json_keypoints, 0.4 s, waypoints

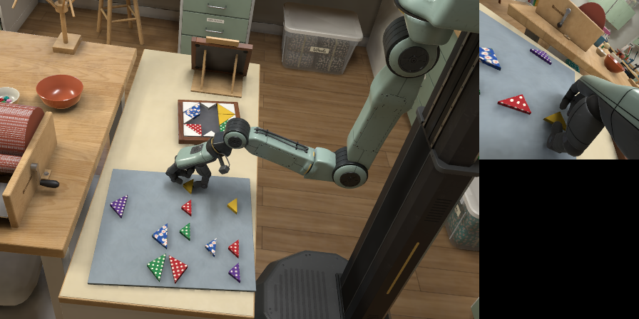R 571 -30 20, 0 0 -100, 99 -13 0, 18, tips 22 31 129, 23 82 131, 8 52 90, -13 48 80. Base. Camera 514 1056 1169, -6 -73 -68, -99 -4 13
{"arm": {"points": [571.1, -29.9, 140.4, 552.6, -27.3, 20.4, 589.8, -32.2, 20.4], "thumb": [22.1, 30.7, 128.8], "index": [22.8, 82.2, 130.5], "middle": [7.9, 52.4, 89.7], "ring": [-13.1, 48.0, 80.2]}, "base": [0.0, 0.0, 0.000]}

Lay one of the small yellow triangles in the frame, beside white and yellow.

{"arm": {"points": [572.8, -29.8, 132.6, 554.6, -27.1, 12.6, 590.8, -31.8, 12.6], "thumb": [22.1, 30.0, 128.1], "index": [22.5, 81.5, 130.2], "middle": [8.1, 52.5, 89.9], "ring": [-13.0, 47.8, 79.4]}, "base": [0.3, 0.0, -0.001]}
